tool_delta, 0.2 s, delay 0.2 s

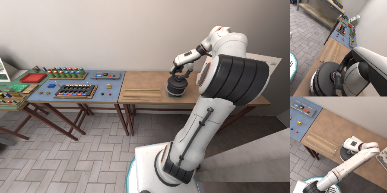R 232 425 545, -1 100 0, -99 -1 15, 4, tips 23 46 155, 26 81 157, 9 62 92, -14 58 82, -30 59 74. Base. Head -9 49. Camera 1416, 0 75 66, 100 0 0

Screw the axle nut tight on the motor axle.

R500500501500500501502t500498500i500502500m500502498r499501499l499500499 B500500500
